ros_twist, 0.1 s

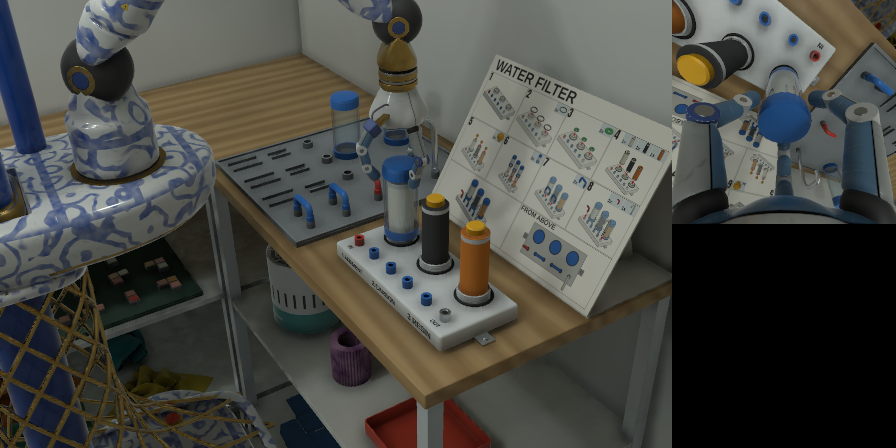R 458 -261 161, 0 1 -100, -6 100 1, 62, tips 0 -38 147, 34 20 147, -34 20 147. Base. Camera -135 -1278 782, 36 77 -52, 89 -45 -6

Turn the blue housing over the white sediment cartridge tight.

twist: {linear: {x: 0.000, y: 0.000, z: 0.000}, angular: {x: 0.00, y: 0.00, z: 0.00}}
gripper: {position: 0.055}
thumb: {thumb_x: 0.000, thumb_y: 0.018, thumb_z: 0.000}
index: {index_x: -0.020, index_y: -0.008, index_z: 0.001}
middle: {middle_x: 0.000, middle_y: 0.000, middle_z: 0.000}
cmd_vel: {linear: {x: 0.000, y: 0.000}, angular: {z: 0.00}}
